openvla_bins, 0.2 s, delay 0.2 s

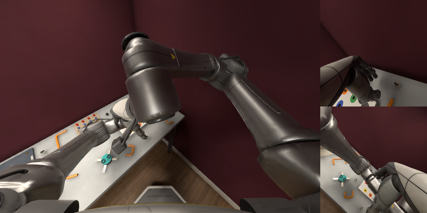R -107 73 373, -1 63 77, -79 -48 39, 104, tips 9 -10 133, 25 112 135, 7 113 135, -11 113 131. L 22 -15 786, 20 64 74, 9 74 -67, 32, tips 15 -27 134, 26 -75 136, 7 -75 136, -11 -43 71. Base. Camera 1458, 0 -68 -73

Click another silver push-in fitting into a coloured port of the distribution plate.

128 128 128 128 128 128 255 128 128 128 128 128 128 128 128 128 128 128 128 141 137 138 127 118 112 80 128 128 128 128 128 128 128 128 128 128 128 128 128 128 128
